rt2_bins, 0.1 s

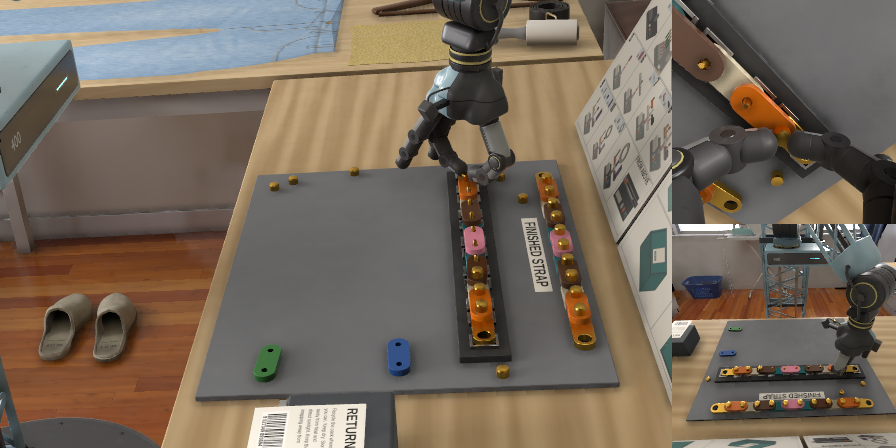R 753 169 803, -5 5 -100, -71 70 7, 7, tips 0 -18 157, 30 104 173, 0 13 160, -30 94 176. Camera 714 -1305 1512, -10 88 -47, 99 6 -9

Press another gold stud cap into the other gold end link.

0 128 128 128 128 128 128 238 128 126 128 128 128 128 128 129 128 128 128 128
